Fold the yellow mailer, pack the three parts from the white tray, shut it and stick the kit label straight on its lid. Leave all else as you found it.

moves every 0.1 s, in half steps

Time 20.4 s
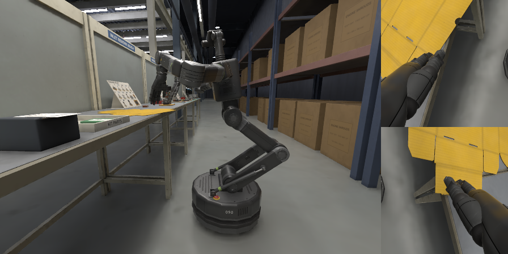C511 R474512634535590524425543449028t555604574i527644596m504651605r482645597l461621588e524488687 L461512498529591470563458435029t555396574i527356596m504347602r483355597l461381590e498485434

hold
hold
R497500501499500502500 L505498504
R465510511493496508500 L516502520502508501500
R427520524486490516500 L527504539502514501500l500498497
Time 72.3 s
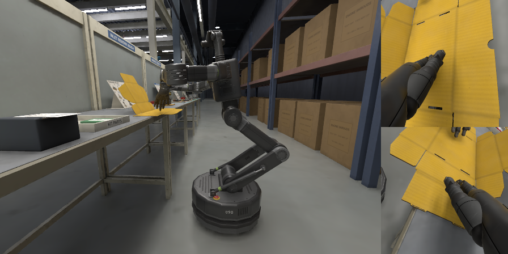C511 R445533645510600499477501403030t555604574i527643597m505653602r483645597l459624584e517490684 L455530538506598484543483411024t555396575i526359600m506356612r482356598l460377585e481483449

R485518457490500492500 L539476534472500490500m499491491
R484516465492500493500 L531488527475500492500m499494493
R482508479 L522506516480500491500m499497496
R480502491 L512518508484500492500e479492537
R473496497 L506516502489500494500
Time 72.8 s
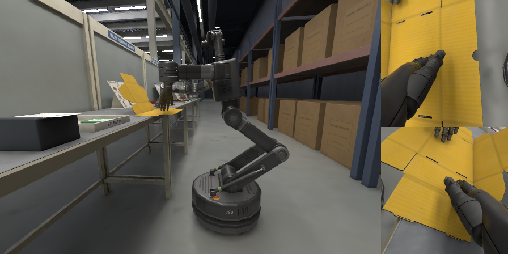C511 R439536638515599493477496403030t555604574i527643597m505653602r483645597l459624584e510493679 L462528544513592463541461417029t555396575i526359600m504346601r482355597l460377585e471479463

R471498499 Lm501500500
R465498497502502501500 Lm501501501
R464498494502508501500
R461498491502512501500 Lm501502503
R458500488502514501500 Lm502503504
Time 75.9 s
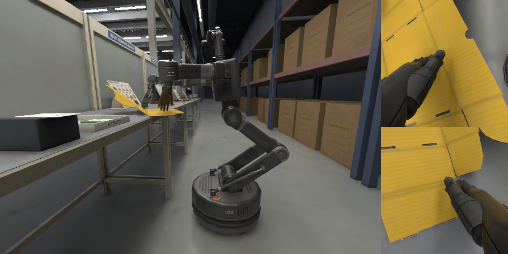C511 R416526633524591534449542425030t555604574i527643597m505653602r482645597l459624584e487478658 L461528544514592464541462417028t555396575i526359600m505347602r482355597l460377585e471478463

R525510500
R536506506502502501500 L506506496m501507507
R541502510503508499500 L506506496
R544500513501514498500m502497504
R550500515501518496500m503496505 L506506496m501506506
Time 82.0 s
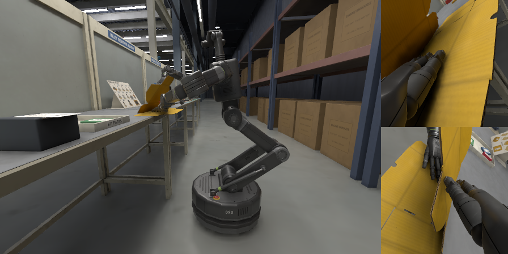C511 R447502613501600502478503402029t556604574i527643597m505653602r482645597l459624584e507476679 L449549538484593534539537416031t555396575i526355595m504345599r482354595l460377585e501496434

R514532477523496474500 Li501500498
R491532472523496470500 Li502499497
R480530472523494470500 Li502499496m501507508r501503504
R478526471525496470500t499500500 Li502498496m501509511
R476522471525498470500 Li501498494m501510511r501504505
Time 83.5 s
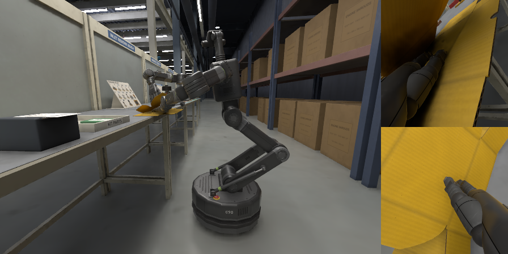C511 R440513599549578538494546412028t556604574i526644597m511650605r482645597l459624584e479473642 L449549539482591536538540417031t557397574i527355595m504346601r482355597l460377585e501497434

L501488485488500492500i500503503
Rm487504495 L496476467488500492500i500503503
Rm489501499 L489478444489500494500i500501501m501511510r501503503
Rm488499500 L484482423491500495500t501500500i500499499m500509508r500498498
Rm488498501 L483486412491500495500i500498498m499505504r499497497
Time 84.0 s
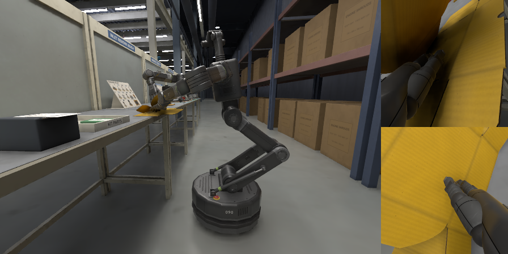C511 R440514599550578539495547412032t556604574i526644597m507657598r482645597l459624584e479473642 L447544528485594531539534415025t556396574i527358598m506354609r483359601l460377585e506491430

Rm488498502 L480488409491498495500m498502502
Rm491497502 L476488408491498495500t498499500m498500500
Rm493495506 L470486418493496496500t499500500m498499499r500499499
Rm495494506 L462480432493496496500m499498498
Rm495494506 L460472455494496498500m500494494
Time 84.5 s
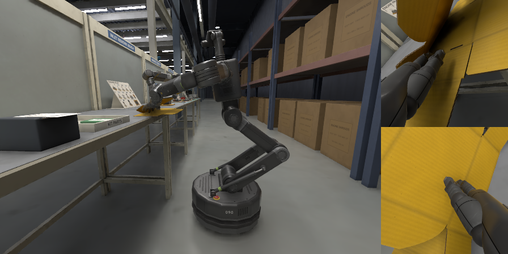C511 R440514598550577540496548413032t556604574i526644597m500657597r482645597l459624584e478473641 L442542508488596525542528414025t555396574i527356597m504355610r482355598l460377585e513486426

Rm496493507 L463462479m500493493
Rm497493507 L466458499498504499500m500494494
Rm497492507 L465460509496514499500
Rm498495504 L463462515496522499500
Rm499493506 L462464519496528499500e438504534
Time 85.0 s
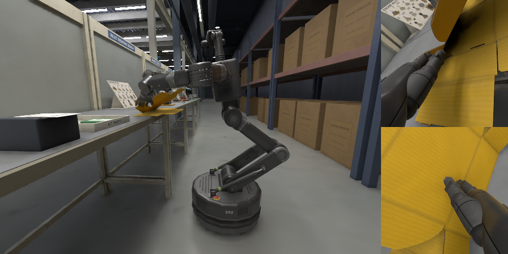C511 R440514598550577540495548413031t556604574i526644597m501654600r482645597l459624584e479473642 L431532505491597523536524410029t556396574i527356597m505348604r483355597l460377585e506487429

Rm499496503 L461470521496534499500m500498498
Rm500496504 L461476523497536501500m500498497
Rm500495504 L464482526498536499500
Rm501495505 L468486532500536500500
Rm501495506 L473488535500532500500m499497497
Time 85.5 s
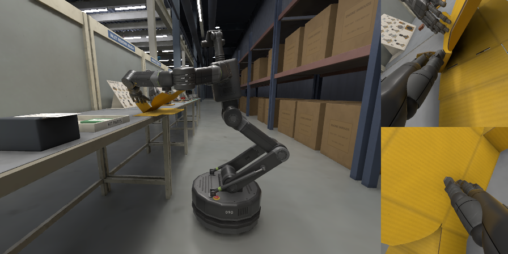C511 R440515598550576541496550413031t556604574i526644597m503654598r482645597l459624584e478473641 L421527511499597523506523403029t556396574i527356597m505348603r483355597l460377585e488489442

Rm500495507 L482494534500526500500m499498498
Rm500494507 L489496526500516500500m499498498
Rm500494507
Rm500494507 L501498503499502502500
Rm499495507
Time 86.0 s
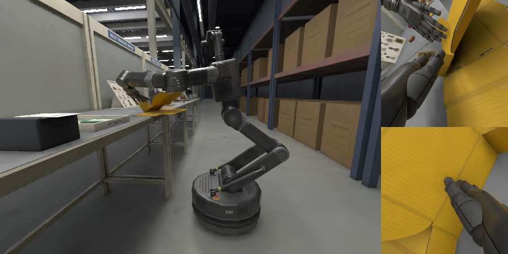C511 R440515599550576542496550414029t556604574i526644597m504651603r482645597l459624584e478473641 L418526515502597523493523403030t556396574i527356597m504345601r483355597l460377585e482489449

Rm500496505 Lm501500500
Rm500502498 Lm501501501
Rm501505495
Rm501506494 Lm500501501
hold
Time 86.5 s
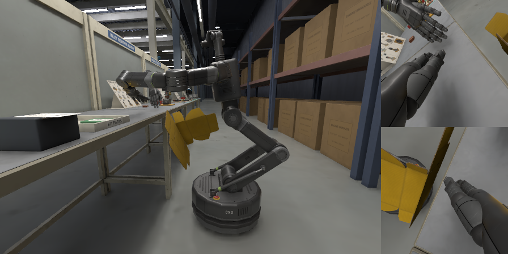C511 R440515599550575543497552414029t556604574i526644597m504652604r482645597l459624584e478473641 L418526515501597523492523403030t556396574i527356597m504346601r483355597l460377585e482489449

Rm500501499
hold
hold
hold
hold
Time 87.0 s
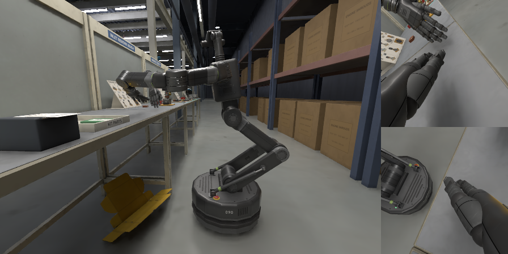C511 R440515599550575543497552415030t556604574i526644597m504653602r482645597l459624584e478473641 L418526515501597523492523403030t556396574i527356597m504346602r483355597l460377585e482489449

hold
hold
hold
hold
hold
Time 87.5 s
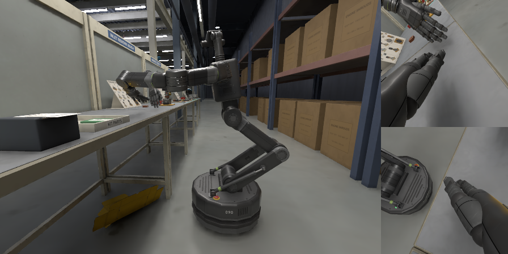C511 R440515599550575543497552414030t556604574i526644597m504653602r482645597l459624584e478473641 L418526515501597523493523403030t556396574i527356597m504346602r483355597l460377585e482489449

hold
hold
hold
Le497516509
Le497532514
Le499542516
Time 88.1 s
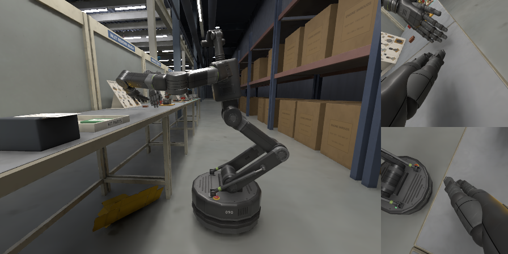C511 R440515599550575543497552414030t556604574i526644597m504653602r482645597l459624584e478473641 L418526515501597523493523403030t556396574i527356597m504346602r483355597l460377585e482492450

Le497544520
Le497542522
Le496542526
L503498503498500499500e495542528
Le496540532
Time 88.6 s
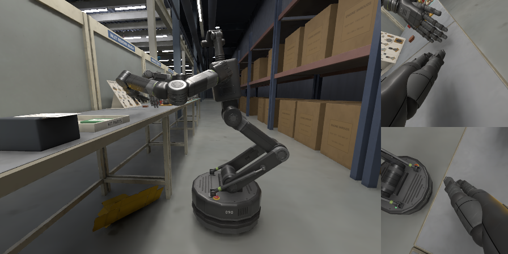C511 R440515599550575543497552414030t556604574i526644597m504653602r482645597l459624584e478473641 L418526515502597523493523403030t556396574i527356597m504346602r483355597l460377585e482503455

Le495540534
Le496540539
Le495538540
R505498504 L504496499e496534539
R526496530498500512500 L518492489497498501500e506526513
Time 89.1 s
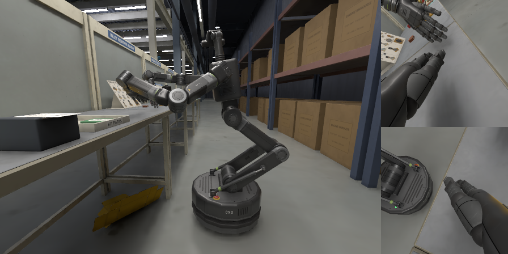C511 R440516599550575543496552414030t556604574i526644597m504653602r482645597l459624584e478473641 L419526515502597523493523403030t556396574i527356597m504346602r483355597l460377585e481513464

R552490560494500525500 L533486477494494500500
R573486584493502534500e585492642 L547478467492492499500
R580486590492500537500e600492635 L554476465492492499500
R581488592492500537500e616498625 L553478463494494500500
R581488591492500537500e629506613 L551480462494494500500
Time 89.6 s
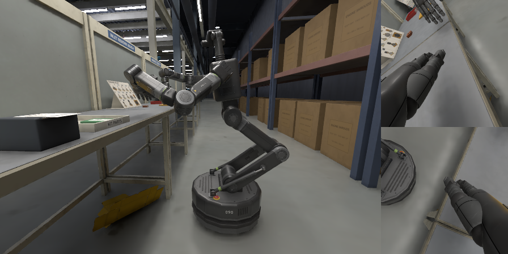C511 R457513620524589538482543411030t556604574i526644597m504653602r482645597l459624584e500472673 L430521506500599517499517401030t556396574i527356597m504346602r483355597l460377585e489516455

R580490590492500537500e640508598 L551480462492492499500
R579490592492500537500e655508584 L553480461492492499500e542484444
R580490590492500535500 L553480461492492499500e545474441
R580490590492500535500 L551480460494492500500e545474448
R587496580489500528500 L562490460494492500500
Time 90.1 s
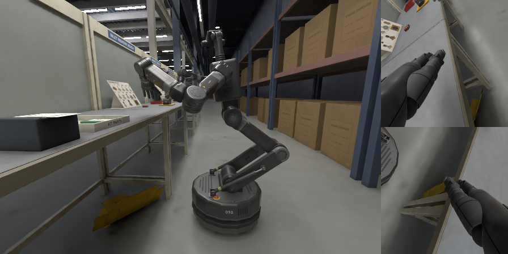C511 R474512641495595532471529409030t556604574i526644597m504653602r482645597l459624584e541474693 L442517497499599510506510401030t556396574i527356597m504346602r483355597l460377585e500512442

R597504562482500511500 L577508458496490499500
R598512541478500497500 L584522458496490499500
R593512531477498492500 L583526460496490499500
R588514527478498490500 L580526463498490499500e601500469
R590514528479498489500 L580528463499490497500e596526490
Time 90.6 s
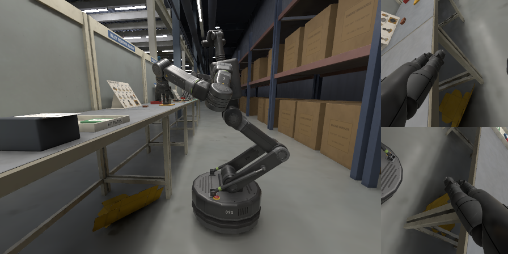C511 R500515653494599512471510405030t556604574i526644597m504653602r482645597l459624584e578473691 L465522486498600507515507401030t556396574i527356597m504346602r483355597l460377585e525509429

R592516529477498488500e596504465 L582532462497490497500
R583520524480498489500 L568548474501488498500
R566524516488500492500 L545568492504484499500
R548530508494500494500 L520590511510480501500
R535532501 L500602525513478504500
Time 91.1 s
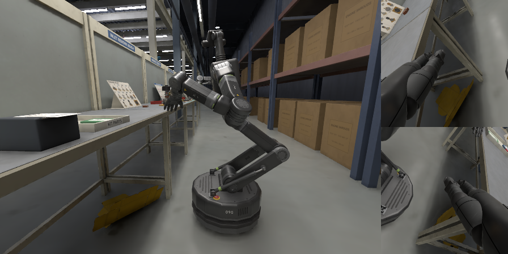C511 R519521657500600500472500404030t556604574i526644597m504653602r482645597l459624584e597473683 L477539484496599511529512405030t556396574i527356597m504346602r483355597l460377585e548525437

R528534497 L491610533515478505500
R528532497 L489610532515478505500
R527532496 L489608532515476505500
R527530496 L489606534515476505500
R518520498 L485604539513478506500
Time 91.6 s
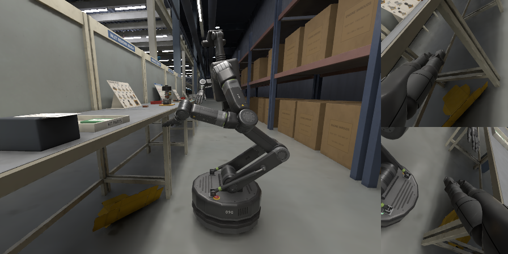C511 R526529656500600500472500404030t556604574i526644597m504653602r482645597l459624584e604472678 L474567493488597523547526416030t556396574i527356597m504346602r483355597l460377585e562539454

L481604544512478508500e533542585
Re503508499 L478602547511478510500e525540589
L477602549511478510500e519536587
L477600549509480510500e512530582
L477600551509478510500e504524571
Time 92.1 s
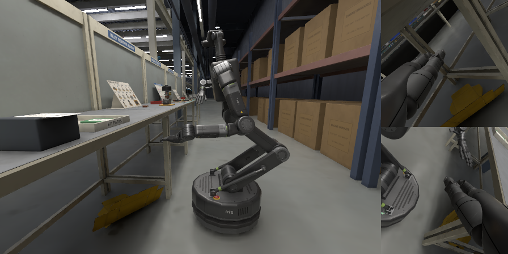C511 R527530656500600500472500404030t556604574i526644597m504653602r482645597l459624584e605473678 L469591504477593528558537427030t556396574i527356597m504346602r483355597l460377585e567549476

L477600551511478510500e497514541
L478598547511478510500e490508518
L485568531506486506500e489504507
L494530511503494503500e495502503
hold
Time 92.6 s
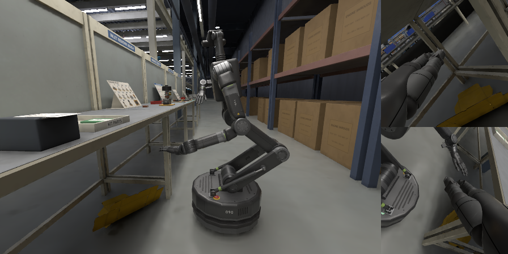C511 R527530656500600500472500404030t556604574i526644597m504653602r482645597l459624584e605473678 L464610514467589531565546439030t556396574i527356597m504346602r483355597l460377585e566551482

L499500497
hold
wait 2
R496498499 L497500497
R494498498 L495500496
hold
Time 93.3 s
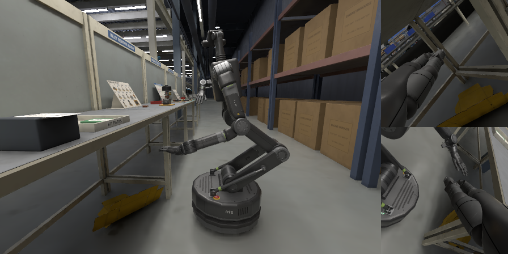C511 R526530656500600500472500404030t556604574i526644597m504653602r482645597l459624584e605473678 L464610514467589531565546439030t556396574i527356597m504346602r483355597l460377585e565552481

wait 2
Lt501500500i500501501
Lt515514508i499508508m500505505r500501501
Lt522541526i497517516m500518515r501509509l501502503
Lt507570542i495531524m500529518r503515514l504506508
Lt468589543i495532520m500537517r504532521l508512513
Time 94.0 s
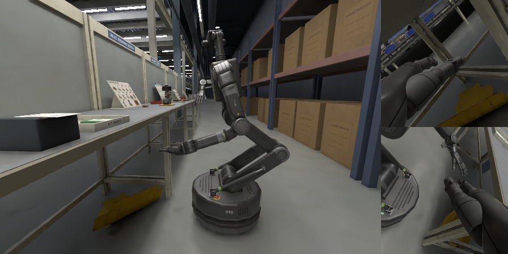C511 R526530656500600500472500404030t556604574i526644597m504653602r482645597l459624584e605473678 L464610514467589531565546439041t574419589i525368608m504357612r483360602l461378586e565552481

Lt445578527i497521512r504524514l510513512
Lt454550509m500518505r502517508
Lt472525498r501510503
Lt488510497l502505503
Lt492504498
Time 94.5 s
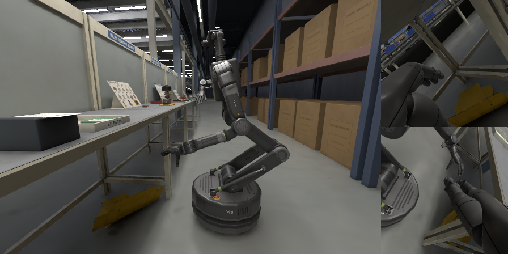C511 R526530656500600500472500404030t556604574i526644597m504653602r482645597l459624584e605473678 L464610514467589531565546439096t519511623i521394624m504393625r487392621l471393600e565552481

Ll501503502
R498502499 L500502500t498500500l500501501
R498510499e499490497 L500512500e501508496
R498522499e495488496 L501524498e501518492
R497532497e492496493 L501538498501500498500e499532489
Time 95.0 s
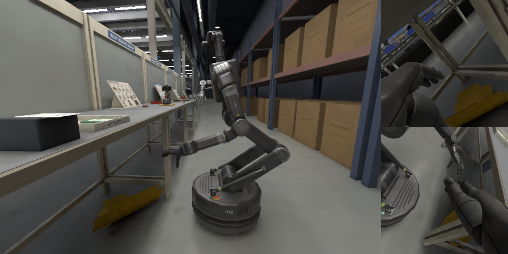C511 R526532656500600500472500404030t556604574i526644597m504653602r482645597l459624584e604472678 L464612514467589531565545439096t515512623i521394624m504393626r488393621l472396602e565553481

R497542497501500498500e491508490 L501546498e499538491
R496552499e489514490 L500556500499500497500e497542495
R498552499e489518488 L501554498e497542495
R498546499e492524487 L500548500e499542496
R499542497e494528485 L501544498e502542494
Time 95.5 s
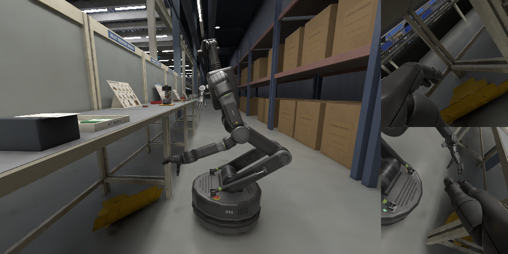C511 R526544656501600500472501404030t556604574i526644597m504653602r482645597l459624584e601475675 L465625514468590530566544439096t515512623i521394624m504393626r488393621l472396602e564564479

R499542497498500499500e492530485 L500544500e499542496
R498540499e493530483 L501542498e500540494
R498540499e494532481 L500542500e499542496
R498542499e492534480 L498544499e499542496
R498544499e492534478 L498544499e497542495
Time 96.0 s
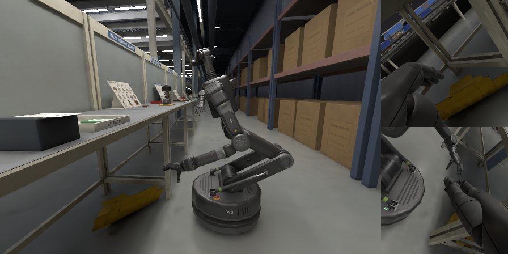C511 R526556656501600499472500404030t556604574i526644597m504653602r482645597l459624584e600483671 L465637514468590530566544439096t515512623i521394624m504393626r488393621l472396602e564574478

R498542499e492536478 L498544499e499542496
R499540497e493538477 L498542499e499542496
R499540497e494538475 L498540499e499542496
R501540498e492542472 L498540499e500542494
R500538500e494544468 L498540499e501542492
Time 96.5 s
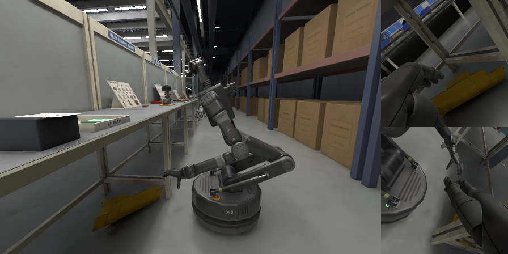C511 R526568656501600499472500404030t556604574i526644597m504653602r482645597l459624584e598493664 L465648514468590531566544439096t515512623i521394624m504393626r488393621l472396602e564585476

R500538500e494548466 L496538499e499542491
R500534500502500501500e504570463 L496532499e501540490
R501522498501500503500e517606468 L496520501501500503500e501532490
R501508498e522606484 L496506501e501516492
Re513564498 L497496501501500503500e499504496
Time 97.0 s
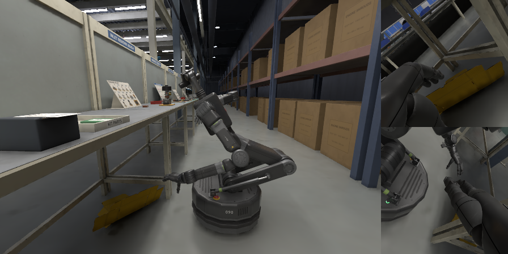C511 R526574656500600500473500404030t556604574i526644597m504653602r482645597l459624584e600514656 L464655514467589531565545439096t515512623i521394624m504393626r488393621l472396602e564594474

hold
hold
L501504498
hold
hold
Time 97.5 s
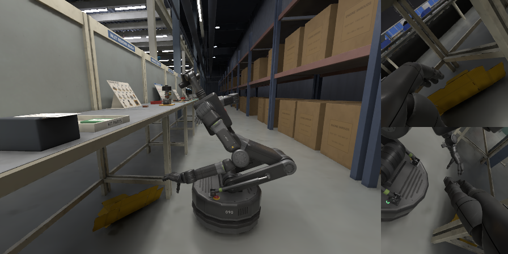C511 R526575656500600500472500404030t556604574i526644597m504653602r482645597l459624584e601516657 L464654514467589531565546439096t515512623i521394624m504393626r488393621l472396602e564594474

hold
hold
hold
hold
hold
R501498498
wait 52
L492500504t500497501i500503501m500501500r500501500
L461506521t500489502i500510502m500506500r500507500l501504502
L423512540499498502500t500484501i500515501m500512500r500512500l501508504
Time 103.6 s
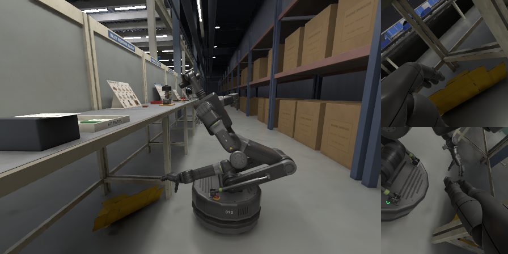C511 R526574656500600500472500404030t556604574i526644597m504653602r482645597l459624584e601516657 L458656516467589531565546439092t515506624i521401626m504397626r488398621l472398603e561596474

L403516550497498503500t500486501i500513500m500511500r500513500
L403516552t500490500i500509500m500511500r500513500
L401516551497500503500t500489500i500510500m500512500r500513500l500505503e411548544
L403516552t500488500i500512500m500512500r500513500l500510503
L403516552t500489500i500510500m500512500r500512500l500515503
